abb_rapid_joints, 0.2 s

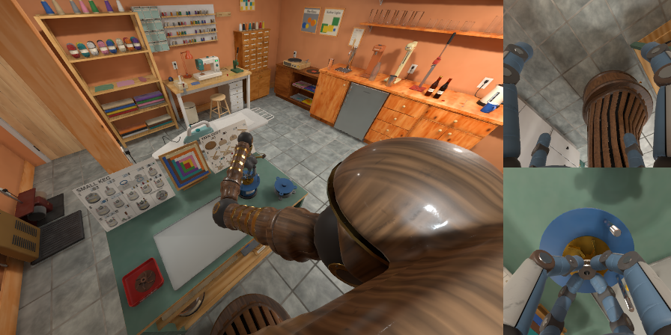R joints -21 46 69 82 -43 -99 -159, 702 -447 975, 0 0 -100, -35 94 0, 22, tips 0 -20 178, 20 0 177, 0 21 178, -21 0 178. L joints 2 -48 51 121 35 -87 150, 50 563 867, 0 0 -100, 97 23 0, 195, tips 0 110 179, 110 0 179, 0 -110 179, -110 0 179. Torso joints 546. Base. Head -36 46. Camera 99 -47 1792, 56 -41 -72, -59 -81 0
T_ROB_R: MoveAbsJ [-20.8,45.8,68.6,81.7,-42.7,-99.1,-158.7], vmax, fine, tool0;
T_ROB_R: g_MoveTo 21.6;
T_ROB_R: Set_thumb [0.0,-20.4,177.5];
T_ROB_R: Set_index [20.0,0.2,177.5];
T_ROB_R: Set_middle [-0.4,20.8,177.8];
T_ROB_R: Set_ring [-21.1,-0.3,177.6];
T_ROB_L: MoveAbsJ [1.6,-48.2,50.8,121.4,35.4,-86.5,150.0], vmax, fine, tool0;
T_ROB_L: g_MoveTo 195.4;
T_ROB_L: Set_thumb [0.0,109.7,178.8];
T_ROB_L: Set_index [109.8,0.0,178.8];
T_ROB_L: Set_middle [0.0,-109.7,178.9];
T_ROB_L: Set_ring [-109.8,0.0,178.8];
Set_torso [545.9];
Set_base [0.0,0.0,0.0];
Set_head [-36.1,45.8];

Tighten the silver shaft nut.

T_ROB_R: MoveAbsJ [-20.8,45.9,68.6,81.8,-42.7,-99.2,-158.6], vmax, fine, tool0;
T_ROB_R: g_MoveTo 7.1;
T_ROB_R: Set_thumb [0.0,-15.0,175.0];
T_ROB_R: Set_index [11.2,0.2,173.5];
T_ROB_R: Set_middle [0.4,11.0,173.1];
T_ROB_R: Set_ring [-11.2,0.3,172.8];
